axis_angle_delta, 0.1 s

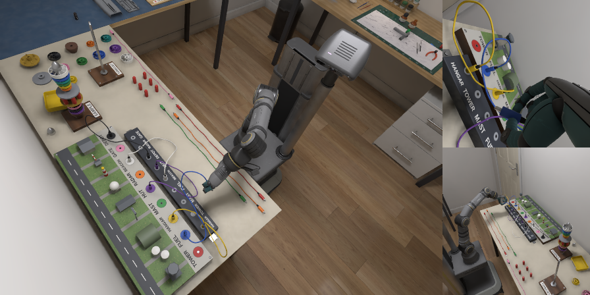R 501 157 134, 20 -33 -92, 97 18 14, 2, tips 15 28 90, 17 47 92, 6 38 53. Base. Camera 805 411 987, -43 -33 -84, -75 65 13

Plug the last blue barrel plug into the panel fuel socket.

position: 2.3 -3.8 0.8; rotation: -0.97 -0.18 0.17 11.8; gripper: 0.0; thumb: 0.1 0.7 -0.3; index: 0.1 -0.7 -0.4; middle: 0.0 0.0 0.1
